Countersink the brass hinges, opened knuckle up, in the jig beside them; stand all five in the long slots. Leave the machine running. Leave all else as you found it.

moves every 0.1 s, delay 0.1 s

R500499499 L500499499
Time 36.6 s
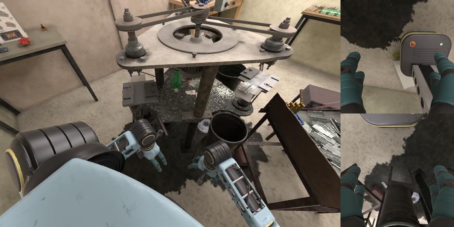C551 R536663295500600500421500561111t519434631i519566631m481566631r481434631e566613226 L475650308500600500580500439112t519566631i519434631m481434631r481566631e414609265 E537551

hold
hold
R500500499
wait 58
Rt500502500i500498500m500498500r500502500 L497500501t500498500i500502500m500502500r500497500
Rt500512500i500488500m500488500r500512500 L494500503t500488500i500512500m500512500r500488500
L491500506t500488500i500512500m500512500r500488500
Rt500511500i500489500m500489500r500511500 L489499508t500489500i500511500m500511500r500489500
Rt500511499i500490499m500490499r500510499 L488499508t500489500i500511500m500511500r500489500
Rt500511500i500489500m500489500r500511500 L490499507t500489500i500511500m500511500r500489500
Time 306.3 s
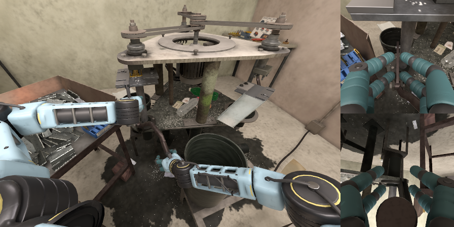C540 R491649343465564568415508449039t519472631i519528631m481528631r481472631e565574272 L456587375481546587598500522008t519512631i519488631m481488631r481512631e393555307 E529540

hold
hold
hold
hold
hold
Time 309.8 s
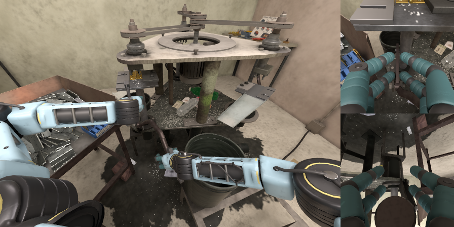C540 R491640340465573559413498451039t519472631i519528631m481528631r481472631e566561273 L456587375481546586598500522008t519512631i519488631m481488631r481512631e393555306 E529540

R496447509486502502500e498470499
R495447514486502502500
R494449519487503502500
R493451523487503502500
R494454523488503502500
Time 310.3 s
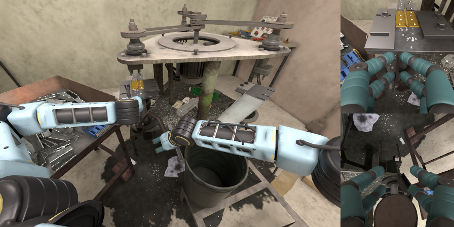C540 R490615342467586538412486456039t519472631i519528631m481528631r481472631e563547273 L456587375481547586598500522008t519512631i519488631m481488631r481512631e393555306 E529540

R499455515492502503500 L501500501
R506455504496502503500e499484498 L502500503
R513450495 L506499513503500501500
R518446488 L510499524506500501500
R522447487 L509501538506500501500
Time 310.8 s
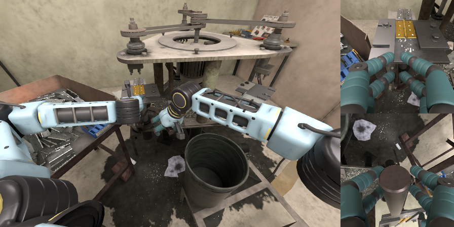C540 R491598346466590529411479460039t519472631i519528631m481528631r481472631e561543272 L456587375481546587598500522008t519512631i519488631m481488631r481512631e394555306 E529540

R526449490 L505503546505500501500e518489518
R532450495 L500502552e517491517
R535452499 L495501554e516493515
R534458501 L493501553500500500500e516494514
R529466502 L492501549
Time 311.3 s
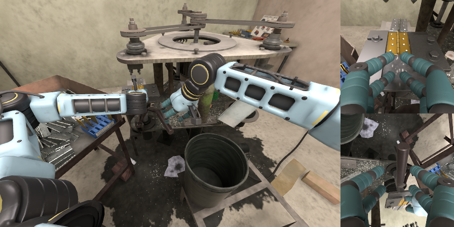C540 R503576343465589530411479460039t519472631i519528631m481528631r481472631e571533267 L458588395480541589597500522008t519512631i519488631m481488631r481512631e402551314 E529540

R519478501 L492501541498501499500
L492501533498501499500
L494501523498501499500
L495502514
L498501507
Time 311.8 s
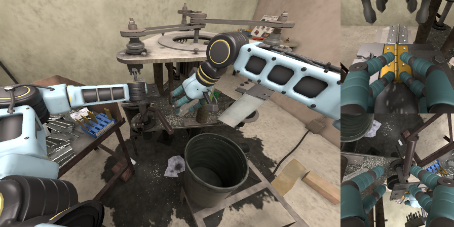C540 R509569344465589530411479460039t519472631i519528631m481528631r481472631e573532266 L455588410480543588598500522008t519512631i519488631m481488631r481512631e405550317 E529540

hold
hold
hold
hold
hold
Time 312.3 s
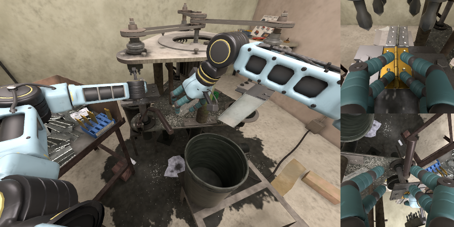C540 R509569344465589530411479460039t519472631i519528631m481528631r481472631e573532266 L454589412481544588598500522008t519512631i519488631m481488631r481512631e405550317 E529540

L500499498
L500498496
L500497495
hold
hold
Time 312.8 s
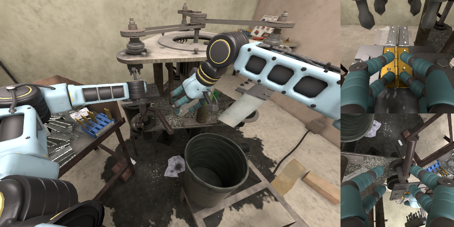C540 R509569344465589530411479460039t519472631i519528631m481528631r481472631e573532266 L454588411481544588598500522008t519512631i519488631m481488631r481512631e405550317 E529540

L501498498
hold
hold
hold
hold
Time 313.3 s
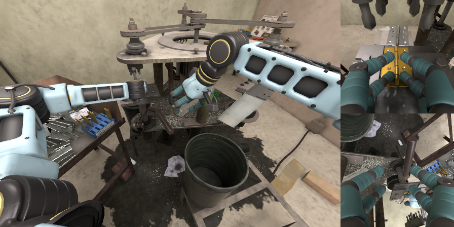C540 R509569344465589530411479460039t519472631i519528631m481528631r481472631e573532266 L454588411481544588598500522008t519512631i519488631m481488631r481512631e405550317 E529540

hold
L499500502
L498500505
L497501508
L498502509
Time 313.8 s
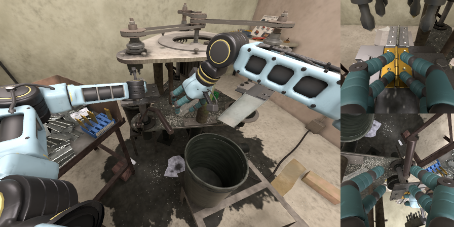C540 R509569344465589530411479460039t519472631i519528631m481528631r481472631e573532266 L454588411481544588598500522008t519512631i519488631m481488631r481512631e405550317 E529540

L498502508
hold
hold
L500500499
hold
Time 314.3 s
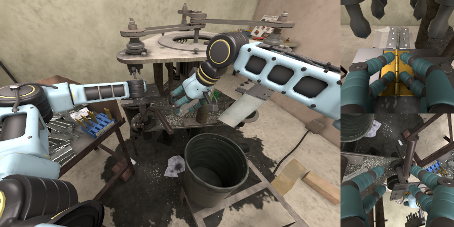C540 R509569344465589530411479460039t519472631i519528631m481528631r481472631e573532266 L453589414481544588598500522008t519512631i519488631m481488631r481512631e406550318 E529540

Lt500495500i500505500m500505500r500495500
R501499499
Lt500495500i500506500m500505500r500495500
Lt500499499i500502499m500502499r500498499
Lt500497498i500505497m500506497r500493497
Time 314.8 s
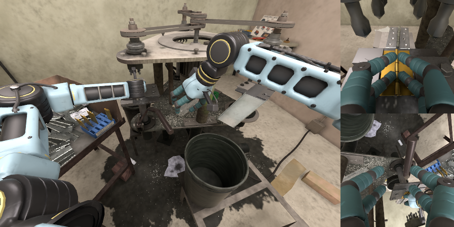C540 R509569344465589530411479460039t519472631i519528631m481528631r481472631e573532266 L453589414481544588598500522000t519507631i519492631m481491632r481509632e406550318 E529540

Lt500496498i500507496m500508496r500491496
Lt500495498i500507497m500509496r500491496
Lt500498499i500503499m500505498r500495498
hold
hold
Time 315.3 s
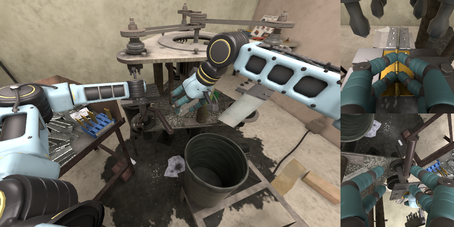C540 R509569344465589530411479460039t519472631i519528631m481528631r481472631e573532266 L453589414481544588598500522000t519507630i519494630m481492631r481508631e406550318 E529540

L501500498
L501500497
L501500494
L502500491
L503500486
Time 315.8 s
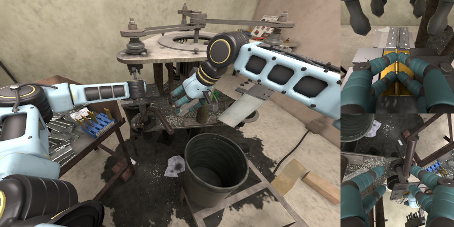C540 R509569344465589530411479460039t519472631i519528631m481528631r481472631e573532266 L454589414481544588598500521000t519507630i519494630m481492631r481508631e406550318 E529540

L504500479
L506500471
L508500463
L510500458
L511500455
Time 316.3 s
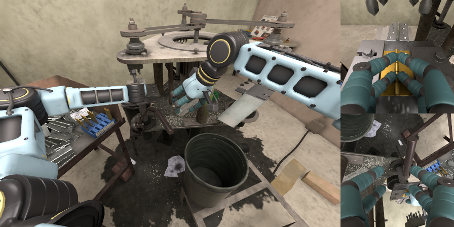C540 R509569344465589530411479460039t519472631i519528631m481528631r481472631e573532266 L455589406481543588598500521000t519507630i519494630m481492631r481508631e403551315 E529540

L510500456
L509500458
L508499464
L507498471
L505496479
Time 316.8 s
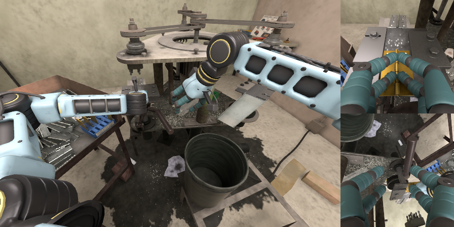C540 R509569344465589530411479460039t519472631i519528631m481528631r481472631e573532266 L459589388481543588598499521000t519507630i519494630m481492631r481508631e399553312 E529540

L503493485
L503490486501499501500t500499500i500502499m500504499r500496498
L503490482502499501500t500503501i500498500m500498500r500502500
L504492478t500507501i500493501m500492501r500508501
L504494478503500501500t500508501i500491501m500490501r500510501
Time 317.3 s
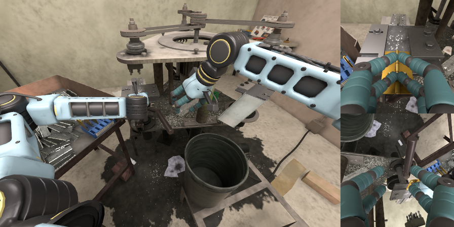C540 R509569344465589530411479460039t519472631i519528631m481528631r481472631e573532266 L460587383480543588598500522000t519508631i519493631m481494630r481506630e399552312 E529540

L503496483t500506500r500507500
L502497489i500496500m500496500r500504500
hold
hold
hold
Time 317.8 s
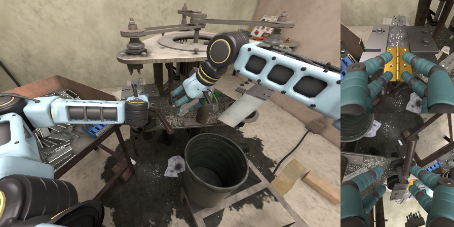C540 R509569344465589530411479460039t519472631i519528631m481528631r481472631e573532266 L461586377480541589598500522015t519516631i519485631m481485631r481515631e398553311 E529540

hold
hold
L498499496503495492500
L497499493507489483500
L494498489511483471500e502499500
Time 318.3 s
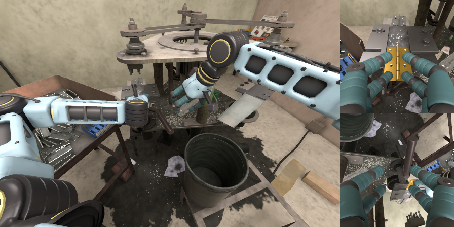C540 R509569344465589530411479460039t519472631i519528631m481528631r481472631e573532266 L461586377480540589597499523015t519516631i519484631m481484631r481516631e398553311 E529540

L494498486515478464500
L495500486517474458500
L498503488518472454500
L503507491519470452500
L506510493519470451500
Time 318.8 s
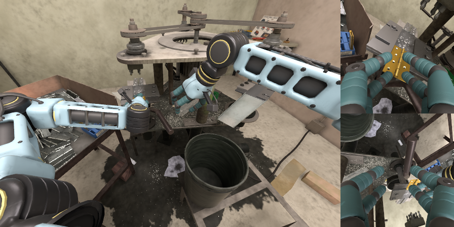C540 R509569344465589530411479460039t519472631i519528631m481528631r481472631e573532266 L459586372471535589570444545015t519516631i519484631m481484631r481516631e401553314 E529540

L508511494519470453500
L508511495519472454500
L507512497517474458500
Re499502501 L506513499515477462500e518502512
L504514503511483473500e513499509
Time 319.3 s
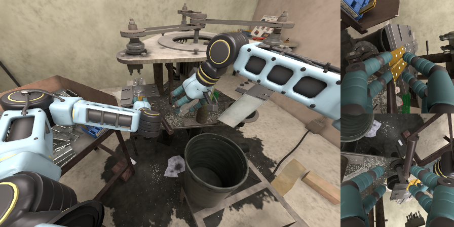C540 R509569344466589530411479460039t519472631i519528631m481528631r481472631e573532266 L461591370460536584504409541015t519516631i519484631m481484631r481516631e409555320 E529540

Re498499500 L502514506e510497506
L499512510e504499503
L497508512e501499501
L497504513500500499500
L497501513t500495500i500505500m500505500r500495500
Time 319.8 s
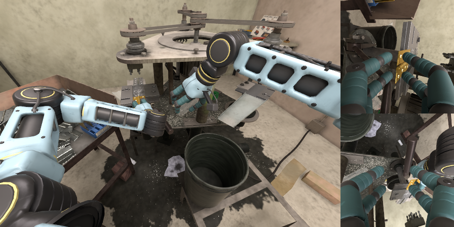C540 R509569344465589530411479460039t519472631i519528631m481528631r481472631e572531266 L462595373457537582483407533015t519516631i519484631m481484631r481516631e412554322 E529540

L498500510
L499499507t500495500i500505500r500495500
Lt500495500i500505500m500505500r500495500
Lt500495500i500505500m500505500r500495500
Lt500495500i500505500m500505500r500495500
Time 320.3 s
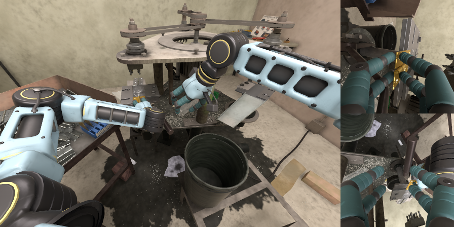C540 R509569344465589530411479460039t519472631i519528631m481528631r481472631e573531266 L461596377457538582482407533004t519510631i519490631m481490631r481510631e412554322 E529540

L500499499t500499499i500502499m500501499r500499499
Lt500492496i500513494m500512494r500488494
Lt500484491i500524486m500523486r500477486
Lt500480488i500530480m500529481r500471481
hold
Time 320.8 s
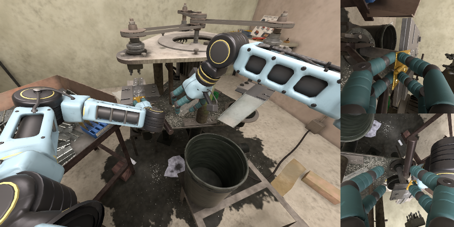C540 R509569344465589530411479460039t519472631i519528631m481528631r481472631e573531266 L461596378457538582482407533000t519507630i519493631m481493630r481507630e412554322 E529540

Lt500482490r500474483
hold
hold
L500497498
L500494497
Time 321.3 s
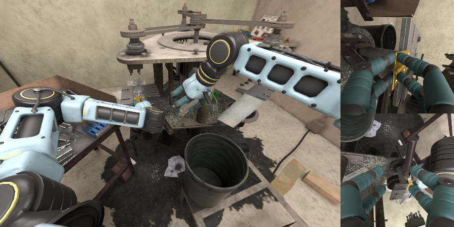C540 R509569344465589530411479460039t519472631i519528631m481528631r481472631e573531266 L461596378457537582482407533000t519506630i519493631m481493630r481506630e411554322 E529540

L500486494
L500477491499500500500
L498465485497502501500
L495456480494503501500
L484453478489506503500
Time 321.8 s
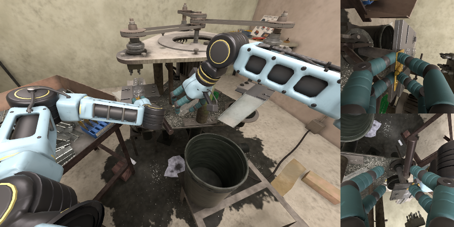C540 R509569344465589530411479460039t519472631i519528631m481528631r481472631e573531266 L461591375458538582483408534000t519506630i519494630m481494630r481506630e410553320 E529540

L473456478484510504500
L457461481476514506500
L446465483470518507500i500527482m500526484r500473483
L438472491467521507500
L435480501466522507500
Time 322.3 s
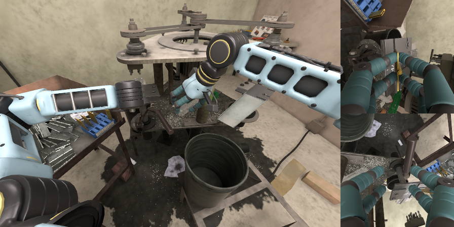C540 R509569344465589530411479460039t519472631i519528631m481528631r481472631e573531266 L449575368466556576494419558000t519506630i519495630m481494629r481506630e394552307 E529540

L433491517466522507500
L433500532467521507500
L432508543468521507500
L432512548469520507500
L434516549472519507500
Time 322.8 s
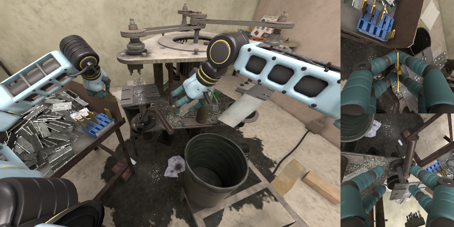C540 R509569344465589530411479460039t519472631i519528631m481528631r481472631e573531266 L421573377479586547525458587000t519506630i519495630m481495629r481506630e388555297 E529540

L438520547474518507500
L445526543478515507500
L452532538482512506500e532485536
L461537531486509506500e531489532
L468539525490507505500t500481489m500525484r500472481e530492529
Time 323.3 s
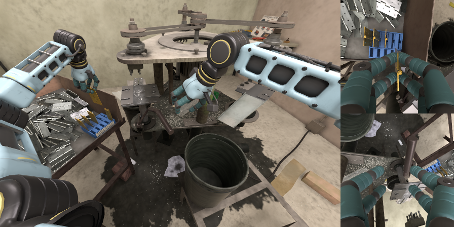C540 R509569344466589530411479460039t519472631i519528631m481528631r481472631e573531266 L400581393481596522545489589000t519506630i519495630m481495629r481506630e396550308 E529540

L477541517494505504500
L486543511497503503500
L493544505
L497543502500501502500
L499537499
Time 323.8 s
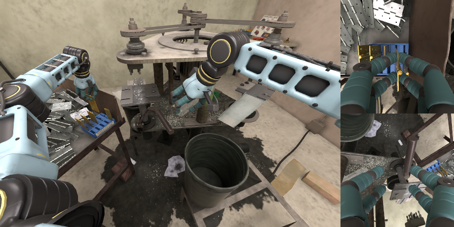C540 R509569344466589530411479460039t519472631i519528631m481528631r481472631e573531266 L391598400479597513551499586000t519506630i519495630m481495629r481506630e404550316 E529540

L500528498
L501516498
L501507498
hold
hold
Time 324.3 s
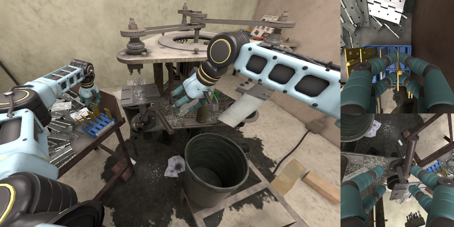C540 R509569344465589530411479460039t519472631i519528631m481528631r481472631e573531266 L390609400478597513552500586000t519506630i519495630m481495629r481506630e404553316 E529540

hold
hold
hold
L501498498
hold
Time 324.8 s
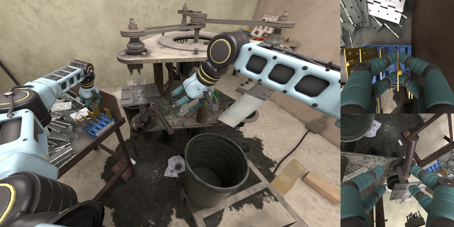C540 R509569344465589530411479460039t519472631i519528631m481528631r481472631e573531266 L390609400478597514552500586000t519506630i519495630m481495629r481506630e404553316 E529540

hold
hold
hold
hold
L501499499
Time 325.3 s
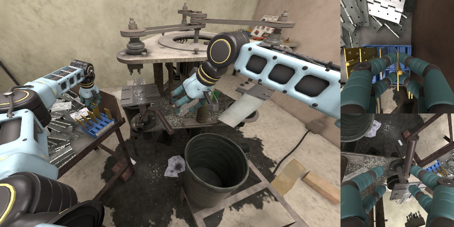C540 R509569344465589530411479460039t519472631i519528631m481528631r481472631e573531266 L390609400478597514552500586000t519506630i519495630m481495629r481506630e404553316 E529540

L501501499
L501503499m500524485
L501505499
L501506499
L501506499
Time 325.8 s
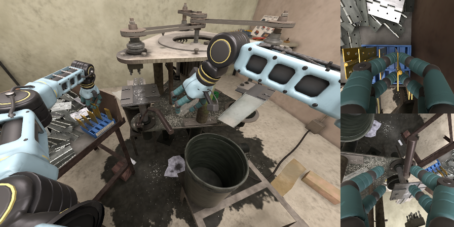C540 R509569344465589530411479460039t519472631i519528631m481528631r481472631e573531266 L391611401478597513552500586000t519506630i519495630m481495629r481506630e404553316 E529540

L501506499
L501505498
L501505498
L500505498
L500505498
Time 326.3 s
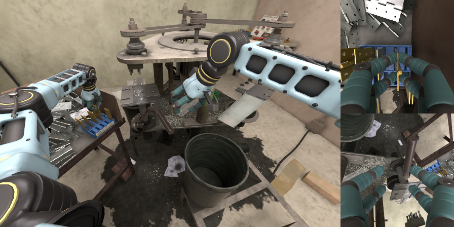C540 R509569344465589530411479460039t519472631i519528631m481528631r481472631e573531266 L391613401478597513552500586000t519506630i519495630m481495629r481506630e404554316 E529540

L500505498
L501505498
L501505498
L501506498
L500506499
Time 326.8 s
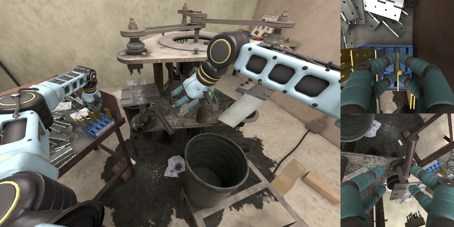C540 R509569344465589530411479460039t519472631i519528631m481528631r481472631e573531266 L391617401478597514552500586000t519506630i519495630m481495629r481506630e405555316 E529540

L500506499i500526483m500524486r500471480
L500505499
L501503498
L501498498
hold
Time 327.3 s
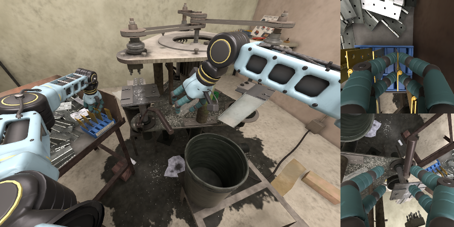C540 R509569344465589530411479460039t519472631i519528631m481528631r481472631e573531266 L391619401478597514552500586000t519506630i519495630m481494630r481506630e405556317 E529540

hold
hold
hold
hold
hold
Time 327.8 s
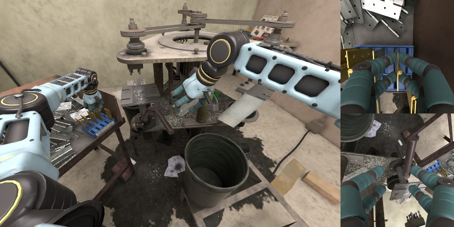C540 R509569344465589530411479460039t519472631i519528631m481528631r481472631e573531266 L391618401478597513552500586000t519506630i519495630m481494630r481506630e405556317 E529540

Lt500484491i500522487m500520489r500476485
Lt500494497i500509496m500508496r500490495
L500499498t500501500i500499500m500499500r500501500
Lt500503500i500497500m500497500r500503500
Lt500503500i500497500m500497500r500503500
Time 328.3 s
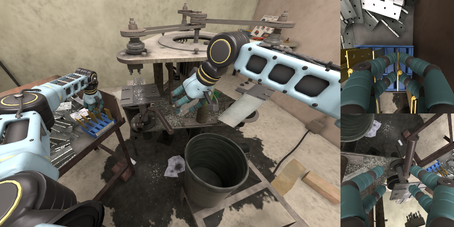C540 R509569344465589530411479460039t519472631i519528631m481528631r481472631e573531266 L391618401478597514552500586000t519508631i519493630m481492630r481508631e405556317 E529540

hold
hold
Lt500501500i500498500m500499500r500502500
hold
hold
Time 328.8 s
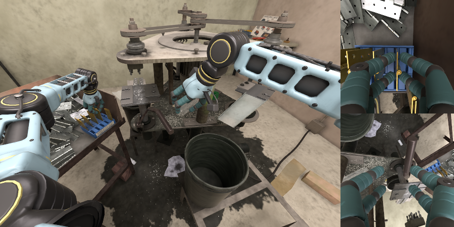C540 R509569344465589530411479460039t519472631i519528631m481528631r481472631e573531266 L391619401478597514552500586004t519511631i519491630m481490630r481510631e405556317 E529540

hold
L501498498
L501497498
L501493498
L501488499t500503500i500496500m500496500r500503500
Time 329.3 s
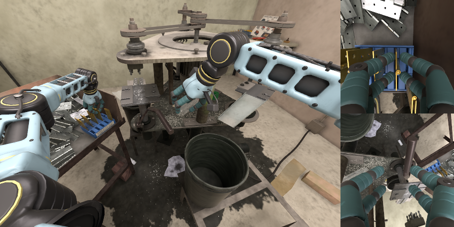C540 R509569344465589530411479460039t519472631i519528631m481528631r481472631e573531266 L391618401478597514552500586006t519511631i519489630m481490630r481512631e405556317 E529540

L501481499t500504501i500496501m500496501
L503475499501500501500i500496501m500496501r500503501
L510471498503500506500
L518470499506500511500t500501500
L527477498507500513500r500501500
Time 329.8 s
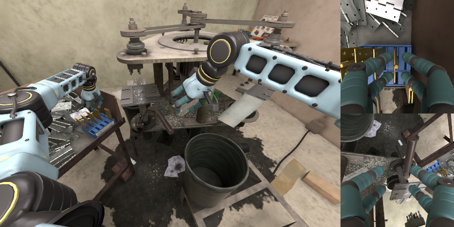C540 R509569344465589530411479460039t519472631i519528631m481528631r481472631e573531266 L391612401477596514552500586013t519515631i519485631m481486631r481515631e404554316 E529540

L531487498506500511500m500499500
L532498498504500507500
L528504498
L520505498
L511503498
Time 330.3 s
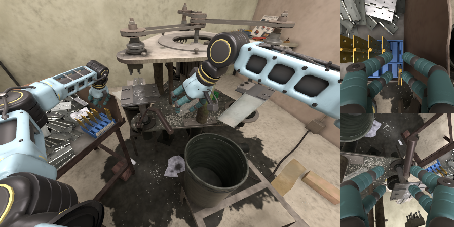C540 R509569344465589530411479460039t519472631i519528631m481528631r481472631e573531266 L402607401464591521551500586014t519515631i519485631m481485631r481516631e402553314 E529540

hold
hold
hold
hold
hold
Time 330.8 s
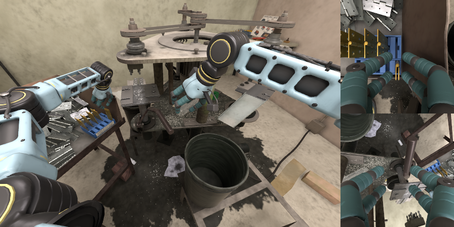C540 R509569344465589530411479460039t519472631i519528631m481528631r481472631e573531266 L405608401464591521552500586014t519515631i519485631m481484631r481516631e403553315 E529540

L503500497498500497500t500498499i500503499m500502499r500497499
L505501495496500492500t500495498i500508497m500507497r500492497
L509503493493499487500t500498499i500503499m500502499r500497499
L511504492490499483500t500496499i500506498m500506498r500494498
L513506492489500481500t500502502i500496502m500498502r500503502
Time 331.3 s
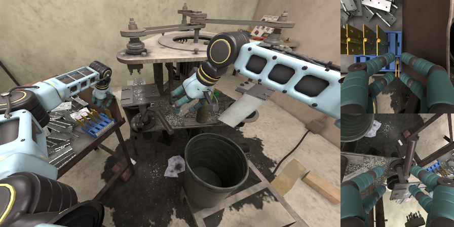C540 R509569344465589530411479460039t519472631i519528631m481528631r481472631e573531266 L406609400470594518551500586007t519512630i519490629m481488629r481511630e403553315 E529540

L513507493490500482500t500502501
L510510494492500486500
L506513495495500491500
L504515497
L503516498m500499500r500502500
